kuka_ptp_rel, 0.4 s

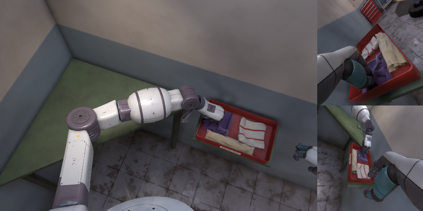R joints 99 125 -79 122 125 -49 -57, 380 -602 244, 15 -7 -99, 77 64 8, 40, tips 21 28 153, 30 88 155, 6 89 154. L joints 98 9 -89 85 88 -43 -41, 656 -308 45, 20 -17 -96, 27 96 -12, 0, tips 21 -46 154, 25 -65 155, 6 -61 154. Torso joints 451. Base. Camera 136 -39 1286, 43 0 -90, -1 -100 0

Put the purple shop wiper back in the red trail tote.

L: PTP_REL {A1 -0.10, A2 0.19, A3 -0.13, A4 0.38, A5 -0.48, A6 0.22, A7 0.57}
